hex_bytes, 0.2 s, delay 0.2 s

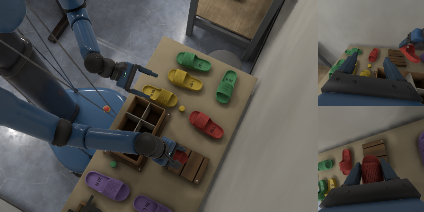R 76 1211 199, 52 85 -5, -45 23 -86, 56. L -30 1114 453, 91 34 -26, -34 23 -91, 76. Base. Camera 1367, 0 95 32, 100 0 0

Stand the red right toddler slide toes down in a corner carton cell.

8155B476A9066DD8436CE8D27CB85C7E494C91A312800800800
